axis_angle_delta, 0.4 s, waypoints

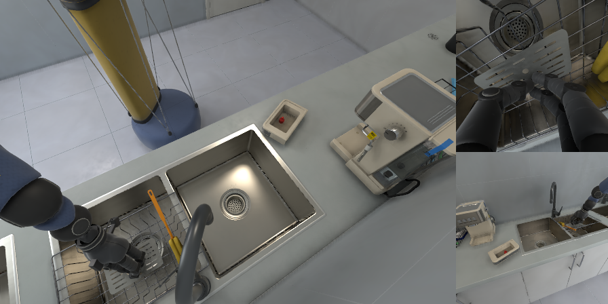R 455 -1008 760, 31 -28 -91, 94 26 24, 0, tips 0 -7 175, 15 9 177, -15 6 176. Camera 722 -938 1485, -10 48 -87, 97 24 2

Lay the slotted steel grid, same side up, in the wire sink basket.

position: 0.0 0.0 0.0; gripper: 0.8; thumb: 0.0 -0.9 0.2; index: 0.0 0.4 0.1; middle: 0.0 0.8 0.2
